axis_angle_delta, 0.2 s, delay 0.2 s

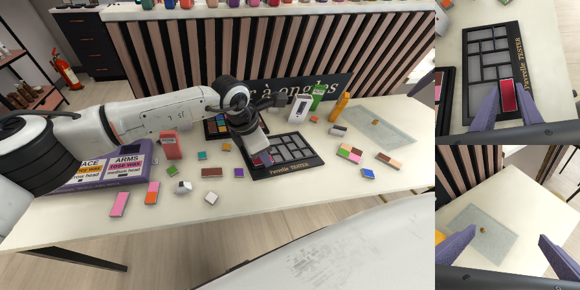R 283 -741 181, 26 -56 -79, -91 -42 0, 128. L 377 -269 36, -6 -47 -88, -99 12 1, 35. Base. Camera 144 -28 430, 62 -24 -74, -35 -94 0

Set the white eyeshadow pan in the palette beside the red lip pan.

left position: -0.4 1.4 2.1; rotation: -0.17 -0.08 0.98 3.9; gripper: 4.1
base: 0.0 0.0 0.0
